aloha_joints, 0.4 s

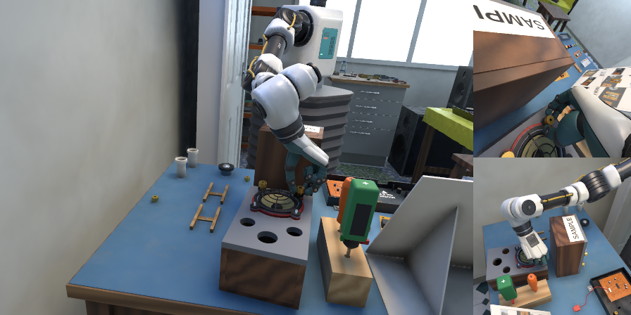R joints 43 45 54 66 -102 -83, 469 -523 139, -3 -6 -100, 42 91 -7, 16, tips 15 32 124, 24 63 126, 6 63 125, -10 40 63, -21 41 56. Torso joints 391. Base. Camera 892 -1044 456, -73 58 -36, 60 80 7
[0.752, 0.783, 0.942, 1.154, -1.775, -1.450, 0.17, 0.015, 0.032, 0.124, 0.024, 0.063, 0.126, 0.006, 0.063, 0.125, -0.010, 0.040, 0.063, -0.021, 0.041, 0.056, 0.391, 0.000, 0.000, 0.000]

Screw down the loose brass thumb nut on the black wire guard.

[0.519, 0.883, 1.211, 1.273, -1.538, -1.032, 0.00, 0.018, 0.057, 0.115, 0.022, 0.049, 0.121, 0.005, 0.051, 0.120, -0.010, 0.040, 0.062, -0.020, 0.039, 0.055, 0.391, 0.000, 0.000, 0.000]
